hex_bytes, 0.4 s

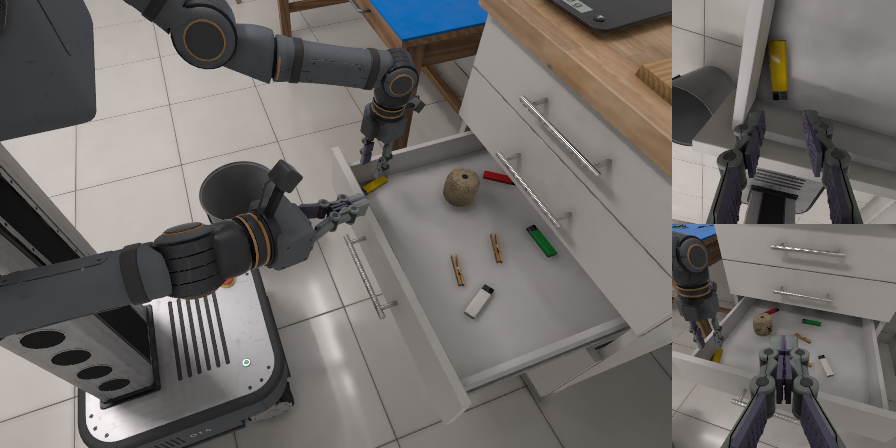R 24 447 352, 77 31 56, 59 0 -81, 0. L 81 670 648, -11 99 0, 60 7 -80, 36. Camera 1235, 0 81 58, 100 0 0

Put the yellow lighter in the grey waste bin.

65A80188B800800800FFF82A81E9B3800800800A86
